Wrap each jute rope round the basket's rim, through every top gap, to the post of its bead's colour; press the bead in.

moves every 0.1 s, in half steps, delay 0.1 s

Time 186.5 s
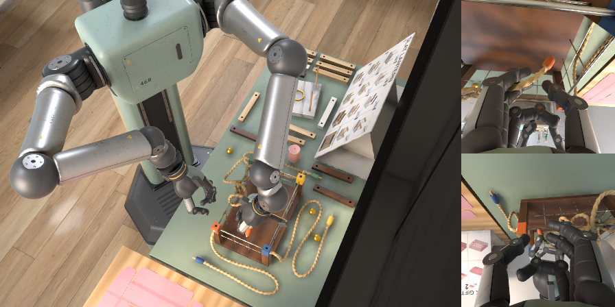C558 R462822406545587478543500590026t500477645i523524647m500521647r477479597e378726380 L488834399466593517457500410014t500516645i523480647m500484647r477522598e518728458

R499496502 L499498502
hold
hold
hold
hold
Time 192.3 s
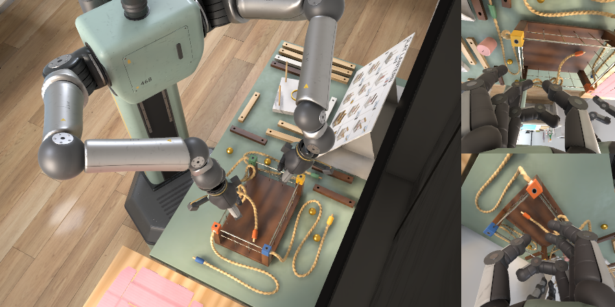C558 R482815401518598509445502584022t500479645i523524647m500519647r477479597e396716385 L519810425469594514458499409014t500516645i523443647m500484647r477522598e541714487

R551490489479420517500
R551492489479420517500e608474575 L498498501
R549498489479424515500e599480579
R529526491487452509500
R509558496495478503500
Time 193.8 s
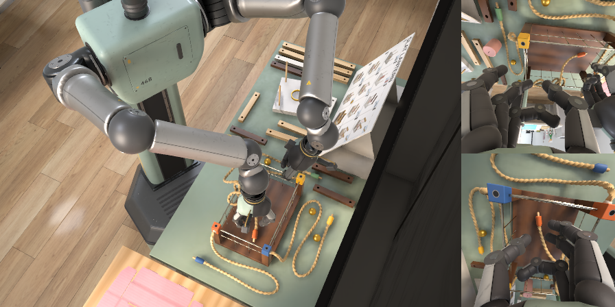C558 R496830396499600497402500522022t500479645i523524647m500519647r477479597e430720402 L521810427469594515457500409014t500516645i523443647m500484647r477522598e541713489

R494498498
hold
hold
hold
R495540503500496500500e508538492
R493580502500494500500e511570484
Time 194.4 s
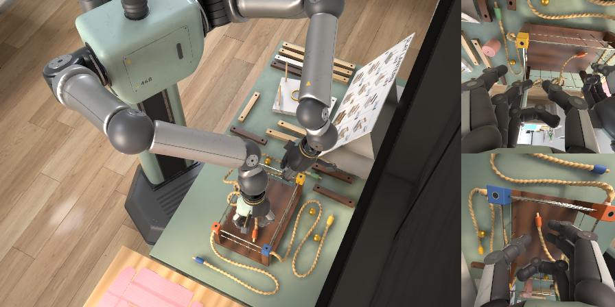C558 R495830396499600497402500522022t500479645i523524647m500519647r477479597e429719402 L520810426469594515457500409014t500516645i523443647m500484647r477522598e541713488

R494594500500496500500e514582487
R497580497e509576490
R496560499498498499500
R496538499
R498518501
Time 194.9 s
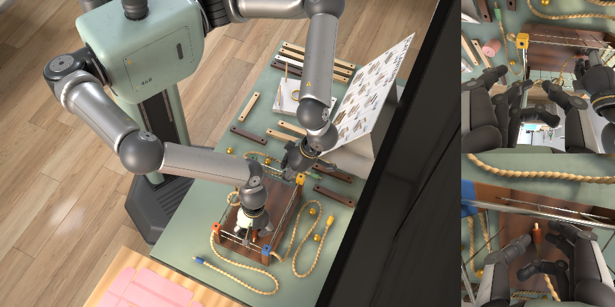C558 R494851396499600497402499519022t500479645i523524647m500519647r477479597e432737399 L520810426469594515457500409014t500516645i523443647m500484647r477522598e541713488

hold
Rt500499500
Rm500501500
R497496503
R497464503t500499501
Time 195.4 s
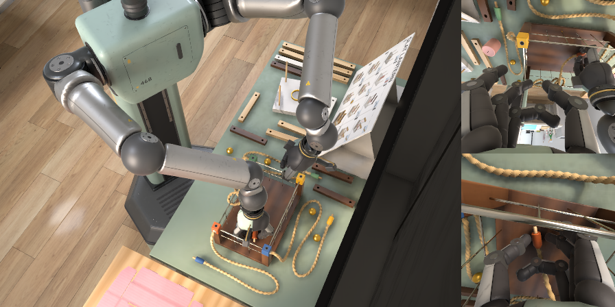C558 R494853396499600496402500519023t500479645i523524647m500519646r477479597e432738399 L520810426469594515457500409014t500516645i523443647m500484647r477522598e541713488

R497432503
R497444503
Rt500501500
hold
R498500499
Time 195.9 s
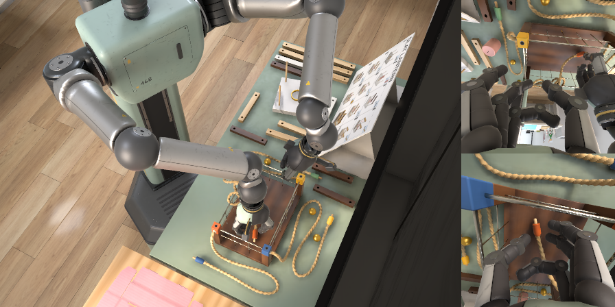C558 R494843396499600496402500519024t500478645i523524647m500520646r477479597e430732398 L520810427469594515457500409014t500516645i523443647m500484647r477522598e541713488

R498502499500498500500
R499522502500490500500
R499542504500482500500
R499542504500486500500
R498530499
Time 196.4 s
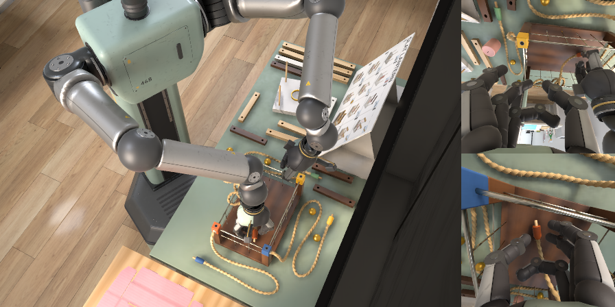C558 R495848396499600496401499512024t500479645i523524647m500520646r477479597e432735399 L520810426469594515457500409014t500516645i523443647m500484647r477522598e541713488

R498514499e499522496
R498502501501500498500e499512498
Re500504500
hold
hold
